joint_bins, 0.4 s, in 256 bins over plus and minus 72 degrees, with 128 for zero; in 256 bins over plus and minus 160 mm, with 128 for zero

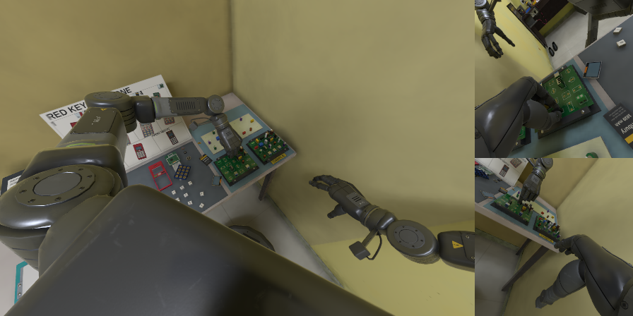R joints -66 131 16 134 -42 -33 127, 330 -148 905, 19 23 -95, 63 72 30, 96, tips 15 -12 123, 21 106 124, 4 106 125, -13 107 122, -28 104 102. L joints 65 52 -88 85 118 -69 -97, 391 230 836, -1 -5 -100, 44 90 -5, 0, tips 15 -38 124, 16 -55 126, 6 -45 63, -10 -43 56, -22 -42 51. Torso joints 346. Base. Head 26 57. Camera 59 30 1424, 48 24 -85, 44 -90 0

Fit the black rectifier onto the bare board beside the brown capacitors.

128 128 128 128 128 128 128 255 128 128 128 128 128 128 128 128 128 128 128 128 128 128 128 128 128 128 129 128 128 128 1 127 138 131 127 120 132 128 128 128 128 128 128 128 128 128 128 128 128 128 128 128
